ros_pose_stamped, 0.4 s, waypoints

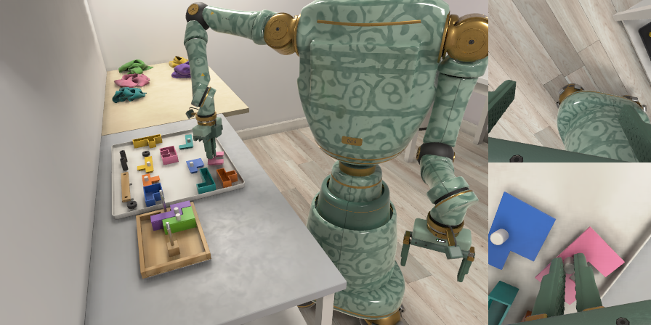R 234 -457 797, 0 0 -100, -100 4 0, 11. L 401 254 709, 0 0 -100, 0 -100 0, 110. Base. Camera 1103 162 1373, -75 -42 -51, -45 89 -7
right_pose: {position: {x: 0.2338, y: -0.4573, z: 0.7967}, orientation: {x: -0.694, y: 0.720, z: -0.001, w: 0.001}}
right_gripper: {position: 0.0114}
left_pose: {position: {x: 0.4014, y: 0.2537, z: 0.7093}, orientation: {x: -1.000, y: 0.000, z: 0.001, w: 0.000}}
left_gripper: {position: 0.1100}
base: {forward: 0.0000, left: 0.0000, turn_left: 0.000}

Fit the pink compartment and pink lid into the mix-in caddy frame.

right_pose: {position: {x: 0.2343, y: -0.4651, z: 0.8598}, orientation: {x: -0.755, y: 0.656, z: -0.002, w: 0.000}}
right_gripper: {position: 0.0000}
left_pose: {position: {x: 0.4013, y: 0.2540, z: 0.7096}, orientation: {x: -1.000, y: 0.000, z: 0.000, w: 0.000}}
